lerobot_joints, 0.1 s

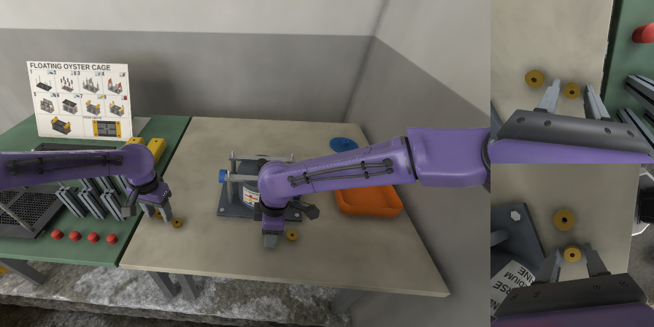R joints 126 18 47 108 -42 -65 -1, 444 -62 15, 0 0 -100, -100 7 0, 46. L joints 130 41 33 103 -44 -71 43, 504 258 14, -1 0 -100, 27 96 -1, 46. Torso joints 614. Base. Camera 134 1 556, 74 1 -68, 1 -100 0
{"right_j1.pos": 126.4, "right_j2.pos": 17.5, "right_j3.pos": 47.3, "right_j4.pos": 107.6, "right_j5.pos": -42.1, "right_j6.pos": -65.3, "right_j7.pos": -1.0, "right_grip.pos": 49, "left_j1.pos": 130.4, "left_j2.pos": 41.4, "left_j3.pos": 33.3, "left_j4.pos": 102.9, "left_j5.pos": -43.6, "left_j6.pos": -70.8, "left_j7.pos": 43.2, "left_grip.pos": 49, "t1.pos": 614.0, "forward.pos": 0.0, "left.pos": 0.0, "turn_left.pos": 0.0}

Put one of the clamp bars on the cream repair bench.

{"right_j1.pos": 126.6, "right_j2.pos": 17.6, "right_j3.pos": 47.4, "right_j4.pos": 107.5, "right_j5.pos": -41.7, "right_j6.pos": -65.7, "right_j7.pos": -1.1, "right_grip.pos": 49, "left_j1.pos": 130.6, "left_j2.pos": 41.3, "left_j3.pos": 33.4, "left_j4.pos": 102.8, "left_j5.pos": -43.2, "left_j6.pos": -71.2, "left_j7.pos": 43.3, "left_grip.pos": 49, "t1.pos": 614.1, "forward.pos": 0.0, "left.pos": 0.0, "turn_left.pos": 0.0}
